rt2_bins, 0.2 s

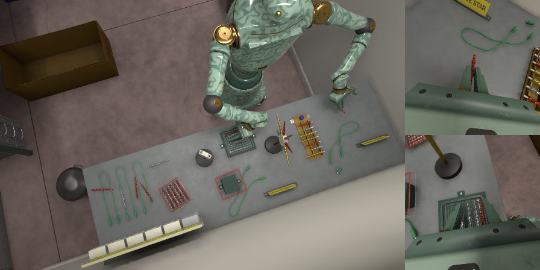R 468 -295 69, 3 -66 -75, -100 -2 -2, 46. L 512 371 70, 64 21 -74, 32 -95 1, 8. Base. Camera 677 -549 1463, -18 7 -98, 31 95 1

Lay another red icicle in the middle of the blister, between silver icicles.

0 112 98 137 131 129 125 148 106 122 138 128 128 156 242 128 128 128
